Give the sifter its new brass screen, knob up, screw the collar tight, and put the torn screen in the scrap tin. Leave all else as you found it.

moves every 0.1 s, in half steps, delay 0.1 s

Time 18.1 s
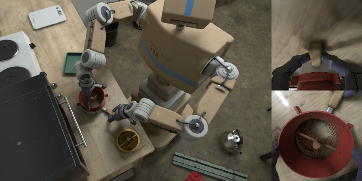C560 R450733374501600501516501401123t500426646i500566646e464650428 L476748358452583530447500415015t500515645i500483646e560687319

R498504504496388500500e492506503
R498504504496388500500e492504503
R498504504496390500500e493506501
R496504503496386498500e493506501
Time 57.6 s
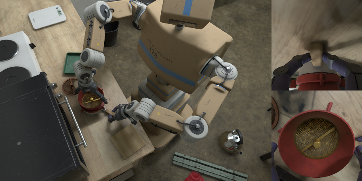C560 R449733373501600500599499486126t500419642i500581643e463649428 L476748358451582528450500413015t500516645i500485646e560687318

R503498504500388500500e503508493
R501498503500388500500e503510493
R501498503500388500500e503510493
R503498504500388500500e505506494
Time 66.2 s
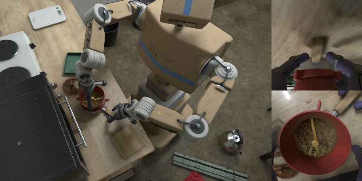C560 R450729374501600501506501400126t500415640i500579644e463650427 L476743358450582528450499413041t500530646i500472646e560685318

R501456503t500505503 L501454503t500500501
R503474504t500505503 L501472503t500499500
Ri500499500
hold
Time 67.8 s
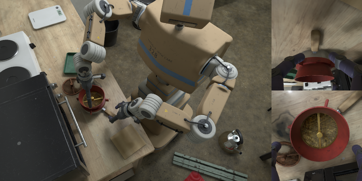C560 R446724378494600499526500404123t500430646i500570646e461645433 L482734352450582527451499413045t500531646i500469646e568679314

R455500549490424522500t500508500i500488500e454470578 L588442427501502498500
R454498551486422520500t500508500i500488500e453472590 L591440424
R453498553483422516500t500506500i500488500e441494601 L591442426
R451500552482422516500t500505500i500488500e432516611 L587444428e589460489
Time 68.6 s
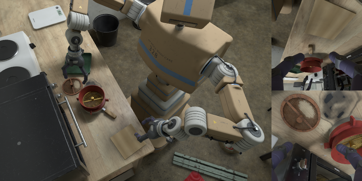C560 R426725397494592461599500484076t500449646i500542647e438649479 L512715327450582528450500413045t500531646i500469646e600668307

R448500548476424500500t500508500i500488500e476560573
R450500545477426498500t500508500i500488500e486544540 L502498501
R461500537482440496500t500508500i500495500e489530504
R472498527486456496500t500511500i500495500e492518485
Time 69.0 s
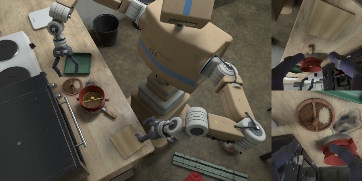C560 R416725406521584449593499537052t500461646i500529647e435659489 L512715326451582528450500413045t500531646i500469646e600668307

R488496512494476499500t500512500e494510484 L502498501
Rt500508500i500499500
Rt500506499i500488497
Rt500504500i500499500
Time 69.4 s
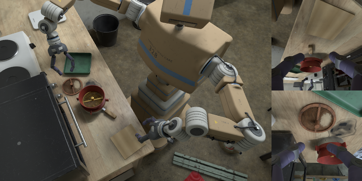C560 R414725407525583449590500544037t500471646i500524646e434660488 L512715326451582528450500413045t500531646i500469646e600668307

Rt500509498i500489497
Rt500501500i500505501
L503498499
R503496499t500497501
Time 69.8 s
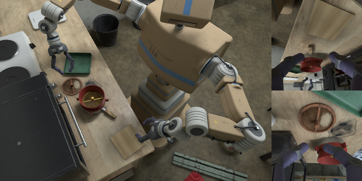C560 R414725407525583450590500544034t500474646i500524646e434660488 L512715326451582528450500413045t500531646i500469646e600668307

hold
R503496499
hold
hold
R505514494t500503499i500496499
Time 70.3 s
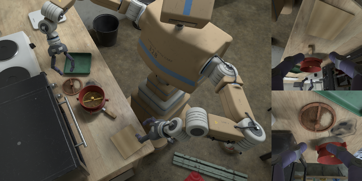C560 R414725407525583450590500544036t500474646i500526646e434660487 L512715326451582528450500413045t500531646i500469646e600668307

R509534486498500499500t500512497i500482495
R515552478t500504499i500494499
R516562476t500513496i500481493
R516568481t500496502i500507503
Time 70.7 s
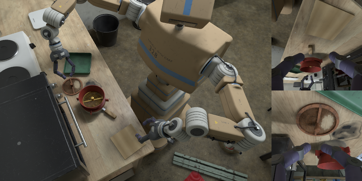C560 R417735403525582449590500544014t500482644i500513643e432665485 L512715326451582528450500413045t500531646i500469646e600668307

R510564489
R504550495i500512504
R502534501
R504516502
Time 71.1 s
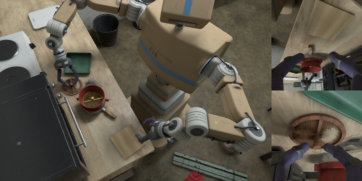C560 R418747401525582449590500544028t500477646i500522646e431671483 L512715326451582528450500413045t500531646i500469646e600668307

hold
hold
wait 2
Rt500505500i500495500
R499498502499500502500
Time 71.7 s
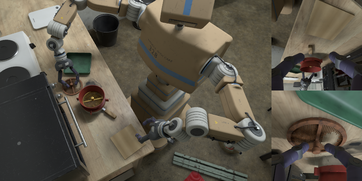C560 R418747401525582449590500544024t500480646i500520647e431671483 L512715326451582528450500413045t500531646i500469646e600668307

Rt500505500i500495500
Rt500505500i500495500
Rt500505500i500495500
R504496502500502500500t500505500i500495500
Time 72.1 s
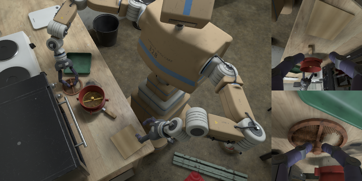C560 R417748401524582449590501544012t500486646i500514647e431671483 L512715326451582528450500413045t500531646i500469646e600668307

Rt500505500i500495500
R502494501t500501499i500498499
R502478501t500504498i500493497
R503456504t500507497i500489495
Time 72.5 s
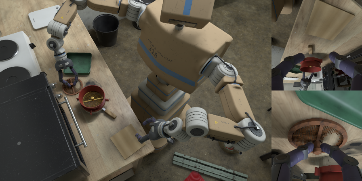C560 R417745401524582449590501543009t500487646i500513646e431671484 L512715326451582528450500413045t500531646i500469646e600668307

R502434519t500507497i500489495
R503422541t500507497i500489495
R502436574t500507497i500488495e515470556
R503462601e518490579
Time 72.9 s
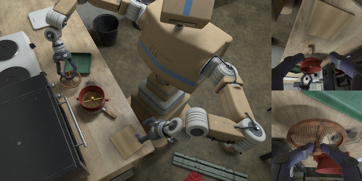C560 R417733409524582448590501543007t500488646i500512646e433665493 L512715326451582528450500413045t500531646i500469646e600668307

R502478618e521510587
R501486620e522522579
R502488612
R504490604
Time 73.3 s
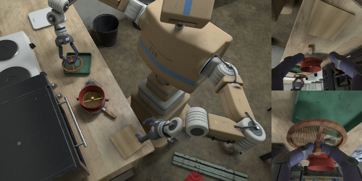C560 R417730433524582448590501543007t500488646i500512646e439669512 L512715326451582528450500413045t500531646i500469646e600668307

R504492584
R503494559
R503496530
hold
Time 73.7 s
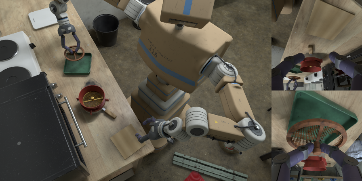C560 R418729446524582448590501543007t500488646i500512646e442672519 L512715326451582528450500413045t500531646i500469646e600668307

hold
R502496501
R503498499
R506508487501500498500
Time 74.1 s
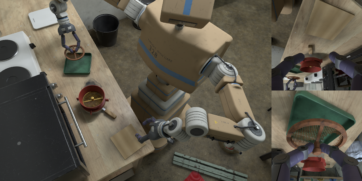C560 R418729446524582448590500543007t500488646i500512646e442672519 L512715326451582528450500413045t500531646i500469646e599668307

R510522474502500496500
R515536463502500496500
R516548461502500496500
R513554473
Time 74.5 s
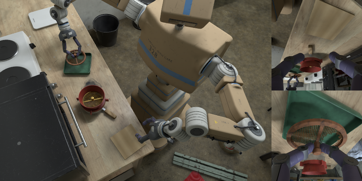C560 R420737439527582450590497543007t500488646i500512646e440672515 L512715326451582528450500413045t500531646i500469646e599668307

R505554489
R503542499
R504526502
R504508502
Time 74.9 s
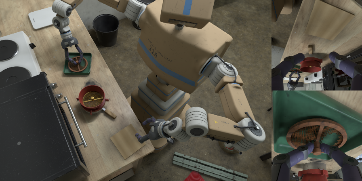C560 R420746438527582450590497543007t500488646i500512646e439675514 L512715326451582528450500413045t500531646i500469646e600668307

R502500501t500505498i500493497
Rt500503499i500496499
hold
Rt500502499i500497499
Rt500501499i500498499
R503496499498498499500t500499500i500501500
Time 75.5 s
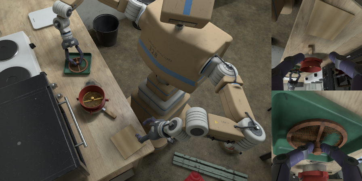C560 R420747438527582450590497543009t500488646i500513646e439675514 L512715326451582528450500413045t500531646i500469646e600668307

Rt500497500i500503500
R502494501500502500500t500495500i500505500e496510498
R504472502t500483500i500517500e502500501
R503448504t500477500i500522500e503486499
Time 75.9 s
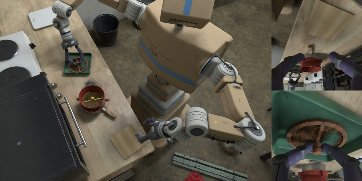C560 R420746438527582449590497543018t500483646i500517646e439676514 L512715326451582528450500413045t500531646i500469646e600668307

R501412503e502476496
R499388511t500491500e503464495
R494386535e507458499
R489402557e511452501
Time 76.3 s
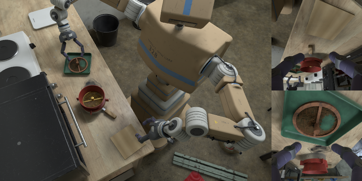C560 R420725441526582449591497542059t500462646i500537646e440670515 L512715326451582528450500413045t500531646i500469646e600668307

R488430563e514450502
R490456555e516452503
R495480533e511468501
hold
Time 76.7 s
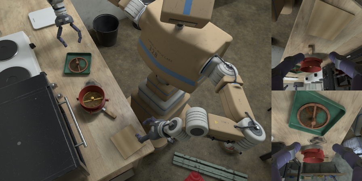C560 R417715452527582449590497543059t500462646i500538646e444662518 L512715326451582528450500413045t500531646i500469646e600668307

hold
hold
hold
hold
